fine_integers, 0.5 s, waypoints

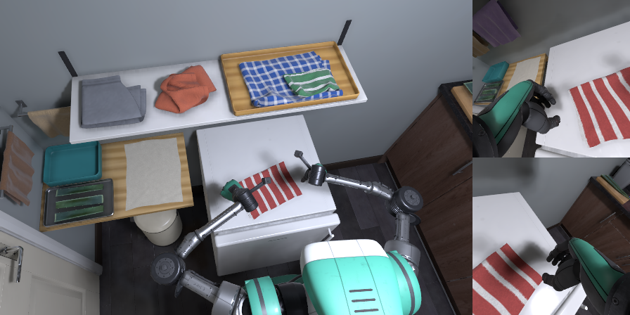R 511 -118 124, 8 24 -97, 49 -85 -18, 25, tips 15 27 125, 21 67 126, 4 67 126, -13 67 121, -27 69 109. L 481 181 133, -1 -16 -99, -88 -46 8, 25, tips 15 -27 124, 21 -67 126, 4 -67 126, -13 -67 122, -28 -69 109. Base. Camera 18 328 1360, 45 -12 -88, -19 -98 4
51089,-11828,12374,-28244,-7271,-2001,2488,1519,2670,12459,2100,6658,12559,376,6659,12557,-1286,6681,12146,-2745,6880,10898,48104,18093,13259,25684,-15437,1113,2487,1493,-2674,12446,2071,-6656,12577,416,-6665,12563,-1262,-6685,12155,-2761,-6883,10893,0,0,0

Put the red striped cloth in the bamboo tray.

49378,-7940,12384,-29465,-8698,-3088,2550,1495,2636,12482,2109,6672,12634,413,6647,12555,-1285,6626,12163,-2741,6886,10895,52599,17131,13285,21977,-21012,1498,2554,1485,-2692,12476,2068,-6660,12575,417,-6622,12555,-1275,-6697,12152,-2753,-6853,10875,-3,-21,-1
